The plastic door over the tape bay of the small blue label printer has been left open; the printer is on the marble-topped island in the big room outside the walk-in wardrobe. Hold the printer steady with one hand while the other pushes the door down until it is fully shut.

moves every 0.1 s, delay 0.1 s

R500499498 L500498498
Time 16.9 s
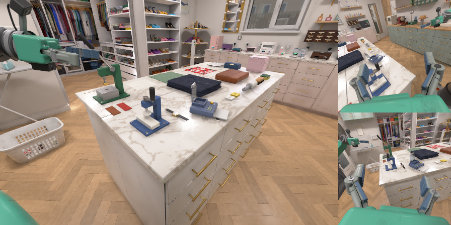C530 R563526284447508585581534547116e640514169 L449516340598518512513494401116e345549282 E532530

E490501
E465505
E432509
E402513
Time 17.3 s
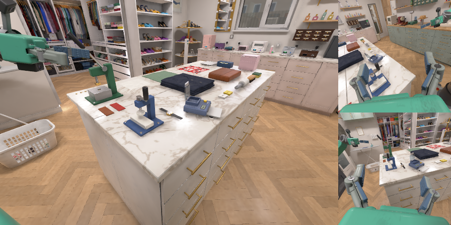C531 R555526292438508578575534557116e646514187 L436515334596518523525494403116e340549264 E526531

E386516
E387515
E408513
E443508
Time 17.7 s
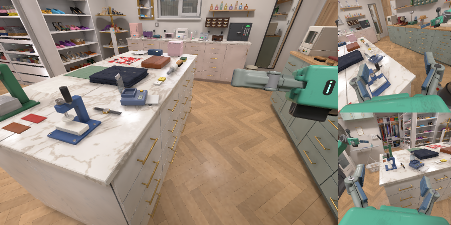C535 R519524311409508541542534584116e647512258 L394514295575518564566494425116e339547189 E499535

hold
hold
hold
hold
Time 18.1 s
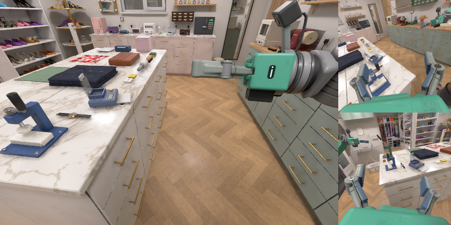C535 R511524313406508533533534588116e643512273 L388513285568518571573494432116e344547174 E493536

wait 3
B501497504
B504492510
B507487518
R505499501 L505498501 B510481525
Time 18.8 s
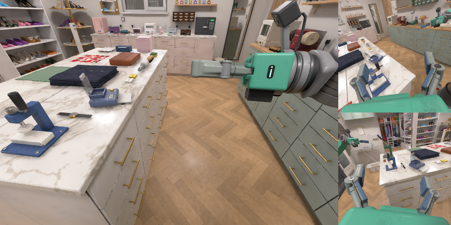C535 R511524313406508533533534588116e645512275 L388514285568518571573494432116e346547174 E493536

B513476533
B516471540
B519467546
B522463552
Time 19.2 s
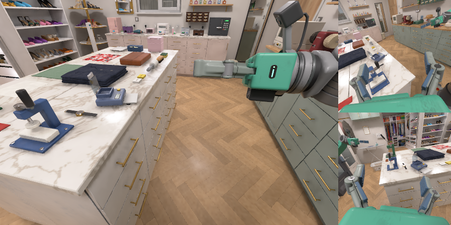C535 R512524314406508533533534588116e645513272 L389513285568518571573494432116e344547175 E493536

B525459558
B527455563
B529452568
B531449573
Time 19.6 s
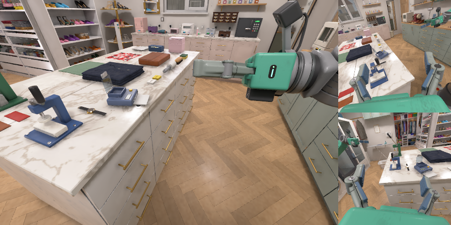C535 R512524313406508533533534588116e646513278 L388513285568518571573494432116e348547172 E493536

B532446576
B534444579
B535443581
B536442583
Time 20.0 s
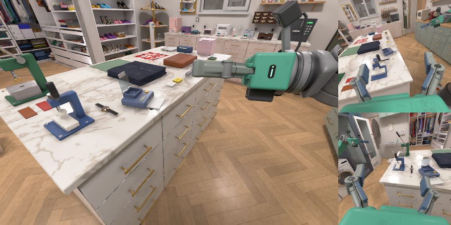C535 R511524313406508532533534588116e644512273 L388513285568518571573494432116e344547175 E493536

B536442584
B537441584
B537441584
B536442583
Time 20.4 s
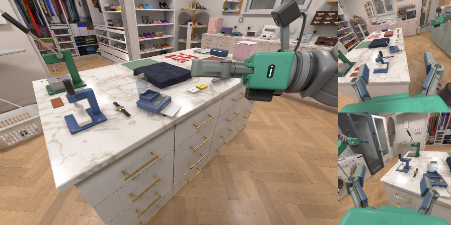C535 R511524313406508532533534588116e645512280 L388513285568518571573494432116e348547172 E493536

B535443581
B534445579
B532447576
B530450572
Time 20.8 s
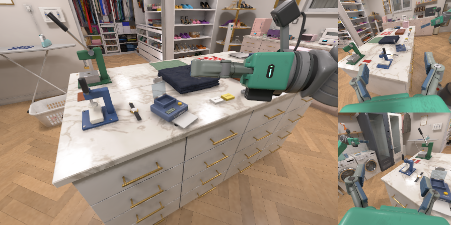C535 R511524313406508532533534588116e644512279 L387513285568518571573494432116e347547172 E493536

B529453567
B527456562
B524459557
B521463552
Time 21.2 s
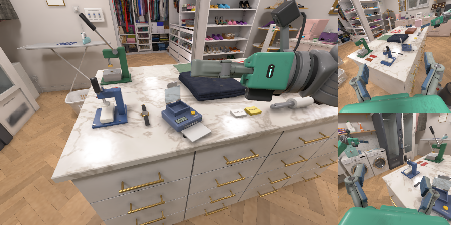C535 R511524313406508532533534588116e643512277 L387513285568518571573494432116e346547172 E493536

B518468545
B515473538
B513477532
B510483524
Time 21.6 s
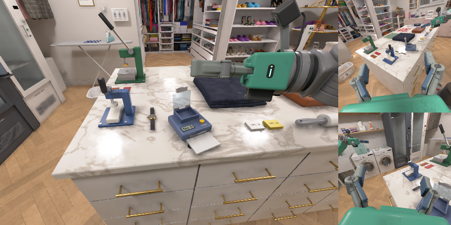C535 R511524313406508532533534588116e643512275 L387513285568518571573494432116e344547173 E493536

B506488517
L498499498 B503493509
hold
hold
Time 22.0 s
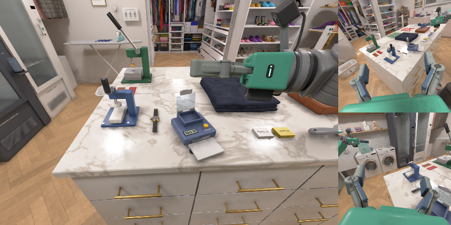C535 R511524313406508532533534588116e642512273 L387513285568518571573494432116e343547174 E493536

hold
R499500502499500498460 L506501502499501502460
R500501507498499495460 L517504505498503504460
R501503515497499492460 L532509512497505506460
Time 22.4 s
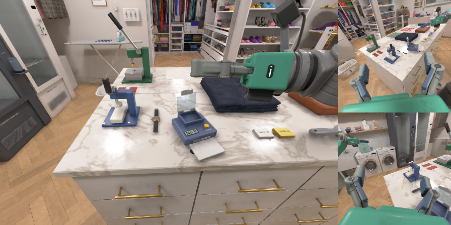C535 R511524314406510532534534588116e642509272 L390514286569520570572495431116e342546177 E493536

R502505521496499491500 L544513517497506508500
R502507524495499490460 L550515520496506509500
R502507525495499489460 L551515520496506508460
R502506524495499489460 L550516519496506508460
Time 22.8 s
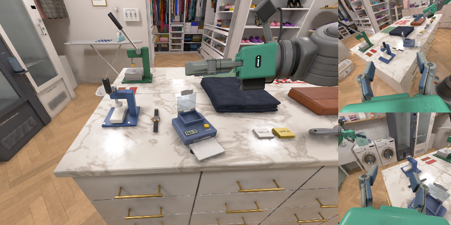C535 R511527323408525529537535586076e635495271 L408520293571532562566499425076e337541194 E493536

R501505522495500490460 L547515517496505508460
R501504515497500493460 L533509511498504505460
R502501507499500496462 L518504505499502503460
R502500502499500498500 L509501501499501502460e501496511
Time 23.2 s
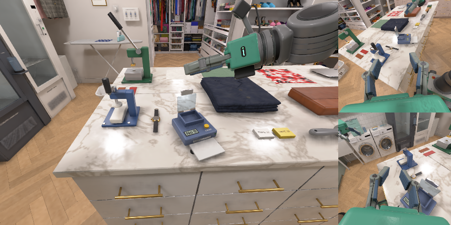C536 R511530332411538526540536584019e627486271 L424526299572541555560501420046e335539212 E493536

R501499501499500498500e497497502 L509500501500501501464e501490506
R501500503e494497501 L509501502500501501500e501488505
R501501503500500498500e494496500 L509501503500501502500e501485505
R501499503500500498500 L510500503499501502500e502482506
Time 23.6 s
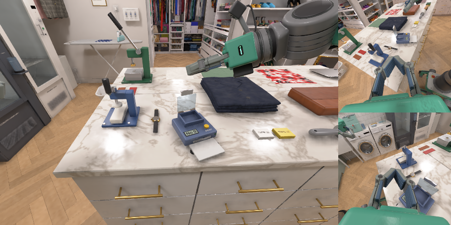C535 R511530333412541525541536584000e625485271 L427527300572543554559502419000e335536214 E493536

R502499503499500498500 L511501503499501502500e502482506
R502500503 L510502503499501502500e502482504
R501500503500500499500 L509502502499501502500e502485505
R501500502500500498500 L508501502e503487506
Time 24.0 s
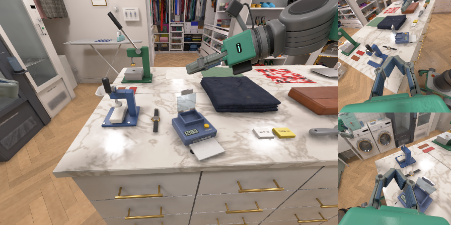C535 R511530335413543525542535584000e623483272 L431528302572546552558502418000e336529216 E493536

R502500502499500498500 L508502502500501502500
R501501507498500496500 L518505506499502504500e506474514
R501505516497499493500 L535511513497504506500e516451529
R502507523495499491500 L546515518496505508500e526437540
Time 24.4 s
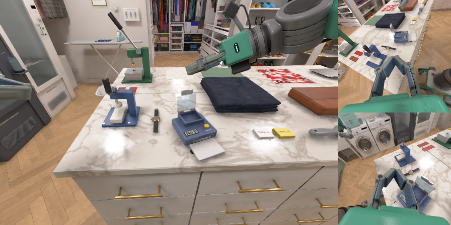C535 R511531338416548524543535583000e618480273 L437531305571549550556504417000e340517223 E493536

R503508525495499490500 L550518520496506509500e534439547
R502508523495499489500 L550518519496506508500e542444548
R501508522495499489500 L550518517496507508500e550447546
R501507523495499489500 L549519518496507508500e557452544
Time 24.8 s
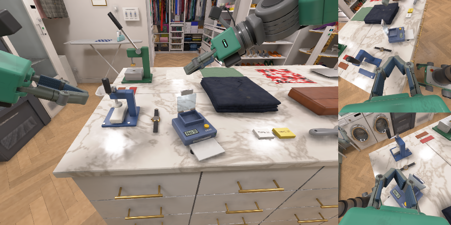C536 R512536348424563518547534581000e604475278 L458539313568561540547504412000e358491242 E493536

R502508523496499490500 L549519518496506508500e561461543
R502509523496499490500 L549520518496506509500e563471542
R502509522495499489500 L548521518497506509500e564480541
R501509522495499489500 L547522518497506508500e564488538
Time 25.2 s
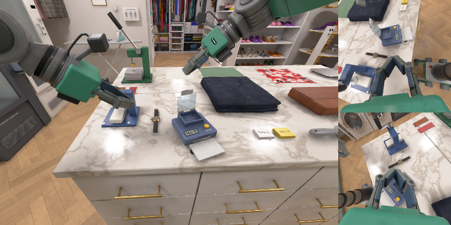C536 R512540359434575511551533580000e589474285 L478548321562572529538504408000e385477259 E493536

R501510522496499489500 L547523518496506508500e562497537
R501512521496499490500 L546525517496507508500e557508538
R501512521496499490500 L545528516496507508500e553517538
R500513518495500489500 L539530514496506508500e547522534
